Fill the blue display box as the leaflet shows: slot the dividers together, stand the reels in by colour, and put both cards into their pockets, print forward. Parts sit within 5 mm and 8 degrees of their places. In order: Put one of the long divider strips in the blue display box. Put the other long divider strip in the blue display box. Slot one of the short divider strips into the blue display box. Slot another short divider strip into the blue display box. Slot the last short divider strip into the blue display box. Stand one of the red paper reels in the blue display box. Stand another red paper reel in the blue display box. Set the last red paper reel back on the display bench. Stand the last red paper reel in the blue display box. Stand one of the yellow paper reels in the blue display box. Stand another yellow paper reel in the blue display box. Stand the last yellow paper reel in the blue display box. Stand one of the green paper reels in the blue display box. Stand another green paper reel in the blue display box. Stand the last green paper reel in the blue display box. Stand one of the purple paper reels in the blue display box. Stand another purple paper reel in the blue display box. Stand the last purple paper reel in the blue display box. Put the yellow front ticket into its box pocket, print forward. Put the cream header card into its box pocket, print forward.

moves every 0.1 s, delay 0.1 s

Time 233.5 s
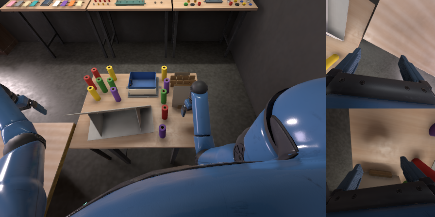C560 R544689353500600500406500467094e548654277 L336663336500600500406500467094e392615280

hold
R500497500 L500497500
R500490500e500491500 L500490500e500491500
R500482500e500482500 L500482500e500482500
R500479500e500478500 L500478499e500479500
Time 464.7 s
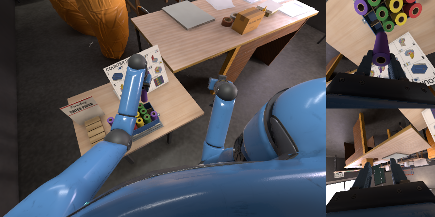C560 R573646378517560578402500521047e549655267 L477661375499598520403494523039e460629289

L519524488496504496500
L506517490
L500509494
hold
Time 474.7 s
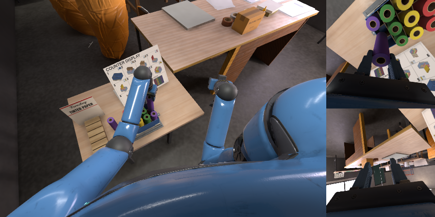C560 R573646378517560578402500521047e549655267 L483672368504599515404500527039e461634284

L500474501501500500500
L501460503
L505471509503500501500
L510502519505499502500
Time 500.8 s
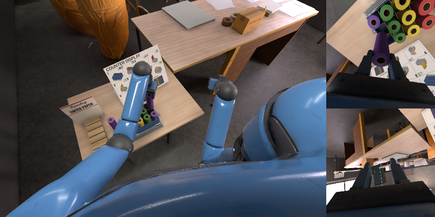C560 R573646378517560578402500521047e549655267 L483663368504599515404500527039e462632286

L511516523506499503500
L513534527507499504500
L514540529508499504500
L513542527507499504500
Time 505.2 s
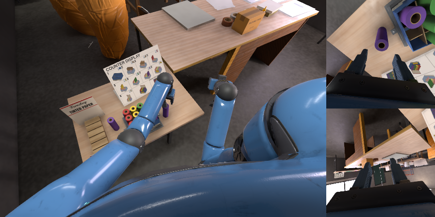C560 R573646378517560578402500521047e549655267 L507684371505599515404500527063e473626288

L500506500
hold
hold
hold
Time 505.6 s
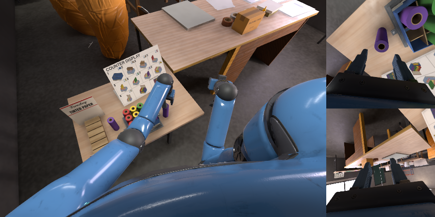C560 R573646378517560578402500521047e549655267 L507686371504599515404500527063e473626288

L500506499
L500514499
L500522499
L500527500
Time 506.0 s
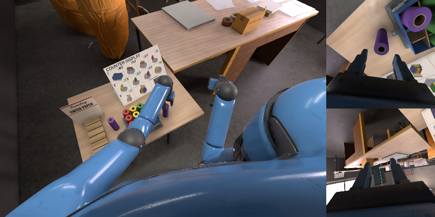C560 R573646378517560578402500521047e549655267 L507690371505599515404500527063e473626288

L500524500
L500516499
L500507499500500500500
hold
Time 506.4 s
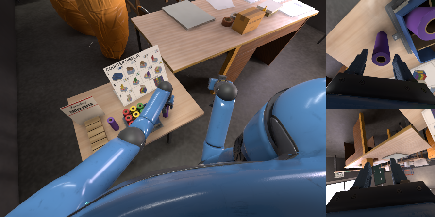C560 R573646378517560578402500521047e549655267 L507699370504599515404500527063e473625289

hold
L500500500500500500460
L500500500500500500460
L500499501500500500460
L500500500500500500460
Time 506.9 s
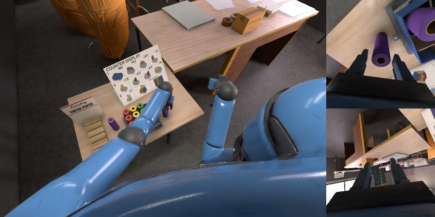C560 R573646378517560578402500521047e549655267 L507699370504599515404500527054e474625290

L500500500500500500461
hold
L500499499
L500492499
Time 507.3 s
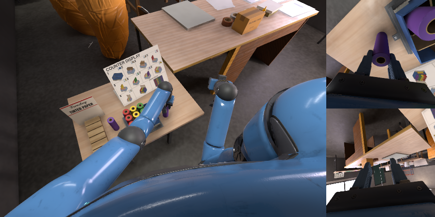C560 R573646378517560578402500521047e549655267 L507699370504599515404500527039e474624290

L500483500
L498470500
L494460500
L484458501
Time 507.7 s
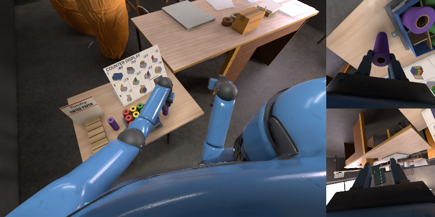C560 R573646378517560578402500521047e549655267 L507689370504599515404500528039e473626288

L473461503499499500500
L465464502
L462469500499500500500
L463479496
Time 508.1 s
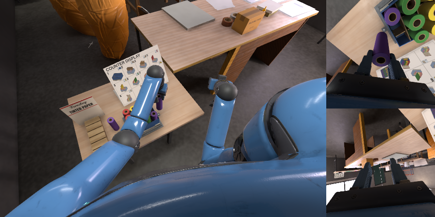C560 R573646378517560578402500521047e549655267 L495673371505599515404501527039e468629288

L468490493500500501500
L480502491
L492509492
L498508495500500500500
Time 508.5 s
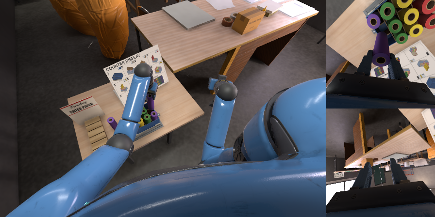C560 R573646378517560578402500521047e549655267 L483670368504599514404500527039e462632286

hold
hold
hold
L499503495
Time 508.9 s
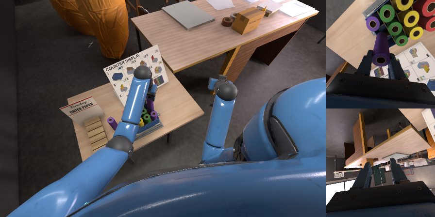C560 R573646378517560578402500521047e549655267 L483672368504599515404500527039e461634284

L498506491
L498508493
L499508498
L500511499
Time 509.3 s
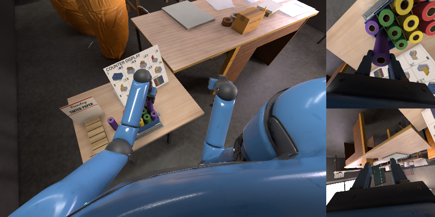C560 R573646378517560578402500521047e549655267 L482674365504599515404500527039e461636282

L500511500
L500507500
hold
hold
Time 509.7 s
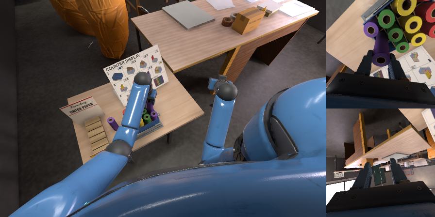C560 R573646378517560578402500521047e549655267 L482678365504599515404500527039e460637281

hold
hold
L500513500
L500526500
L500530500
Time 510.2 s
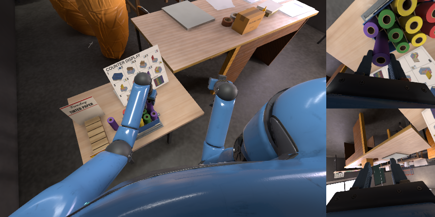C560 R573646378517560578402500521047e549655267 L482681365504599515404500527039e460637281

L500528500
L500526499
L500522499
L500512499
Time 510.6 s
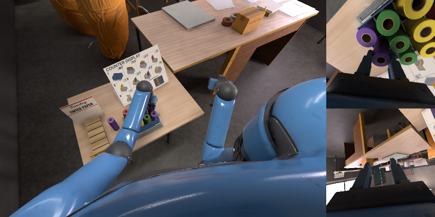C560 R573646378517560578402500521047e549655267 L482694365504599514404500527039e460638279

hold
hold
L500501500500500500510
L500501500500500500507
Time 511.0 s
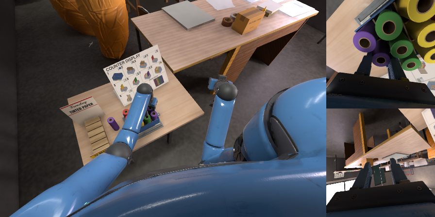C560 R573646378517560578402500521047e549655267 L482697365504599515404500527039e460638279

hold
hold
L500495500
L500487500
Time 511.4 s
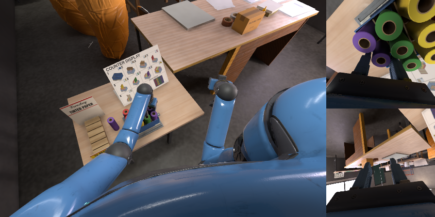C560 R573646378517560578402500521047e549655267 L482697365504599515404500527046e460638279

L500482500
L500480500
L500481500
L499483500
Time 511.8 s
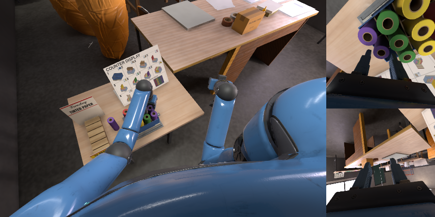C560 R573646378517560578402500521047e549655267 L482689365504599515404500527046e460638279

L491484497500500500517
L478485493
L465489489
L457496486
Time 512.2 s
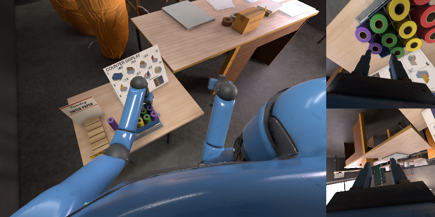C560 R573646378517560578402500521047e549655267 L475682363504599515404500527046e457639278

L454500484
L454499484
L454498484
L454500484
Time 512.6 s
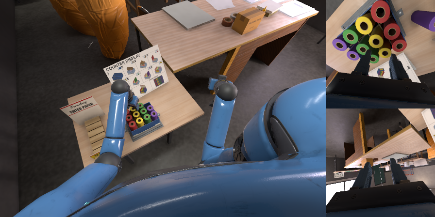C560 R573646378517560578402500521047e549655267 L458682357505599515404500527046e450644271

L455501484
L455500483
L455500483
L458502484
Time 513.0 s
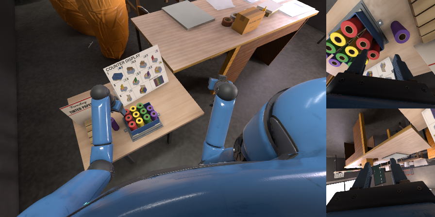C560 R573646378517560578402500521047e549655267 L435681349505599515404500527063e442647265

L468506488
L483511494
L494510498
hold
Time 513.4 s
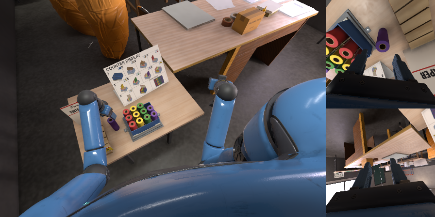C560 R574646378517560578402500521047e549655267 L423685345505599515404500527063e439648262

hold
hold
hold
L500507500
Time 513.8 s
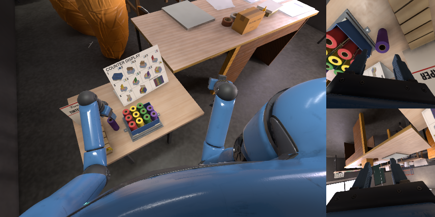C560 R573646378517560578402500521047e549655267 L423685345504599515404500527063e438648261

L500514500
L499522500
L499527501
L499524501
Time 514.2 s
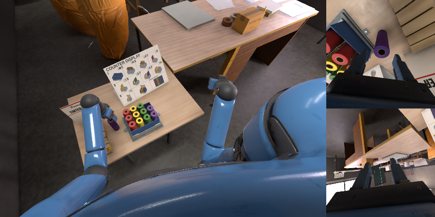C560 R573646378517560578402500521047e549655267 L423693345504599515404500527063e439649260

L499516501
L500508500
hold
hold
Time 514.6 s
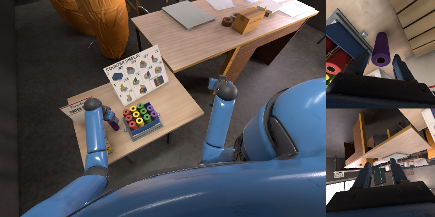C560 R573646378517560578402500521047e549655267 L423699345504599515404500527063e439649259

L500499500500500500460
L500500500500500500460
L500500500500500500460
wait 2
L500499500500500500460
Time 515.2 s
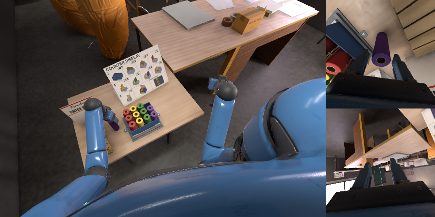C560 R573646378517560578402500521047e549655267 L423699346504599515404500527054e439649259

L500499500500500500461
hold
L500498500
L500491500
L500480501
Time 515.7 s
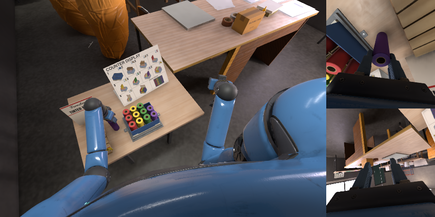C560 R573646378517560578402500521047e549655267 L423699346504599515404500527039e439649259

L500466507501500500500
L502456516502500500500
L506459530503500500500
L511467541503500500500
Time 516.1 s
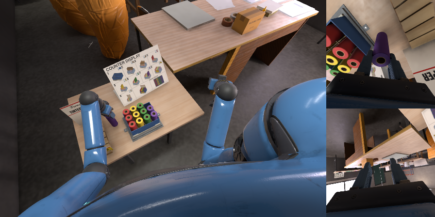C560 R573646378517560578402500521047e549655268 L423685349504599517404499527039e438647264

L522474543502500500500
L532478539502500499500
L541484533501500498500
L546489529501500497500
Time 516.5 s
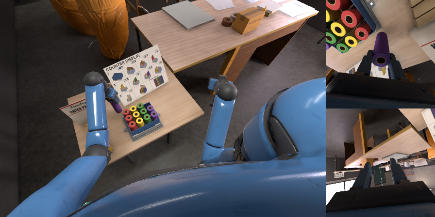C560 R573646378517560578402500521047e549655267 L432673367505598520404499527039e440639279

L548491527
L549491525502500499500
L550488520501500501500
L550488514499500502500
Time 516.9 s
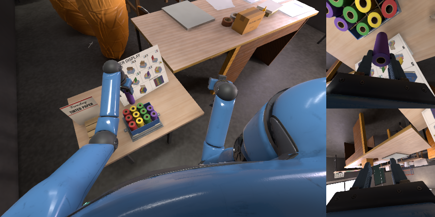C560 R573646378517560578402500521047e549655267 L453669379507598521404501527039e448631290

L548495503497500502500
L544504492495500501500
L527512487
L509514488499500500500
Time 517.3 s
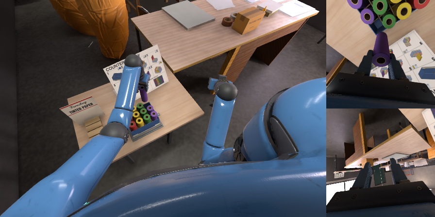C560 R573646378517560578402500521047e549655267 L475667381504599516404500527039e458625294

L500510493
hold
hold
hold
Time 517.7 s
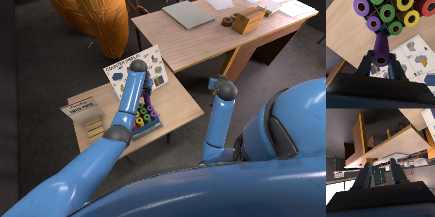C560 R573646378517560578402500521047e549655267 L477672378504599515404500527039e460627292

hold
hold
L499502494
L497506490499501499500
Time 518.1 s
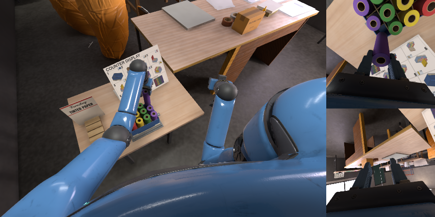C560 R573646378517560578402500521047e549655267 L477672378504599515404500527039e459627292

L498509493
L499509498500500500500
L500510500
L501511500
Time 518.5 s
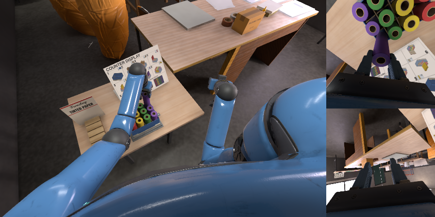C560 R573646378517560578402500521047e549655267 L477675376505599515404501527039e459630290

L501507499
L500502499
hold
hold
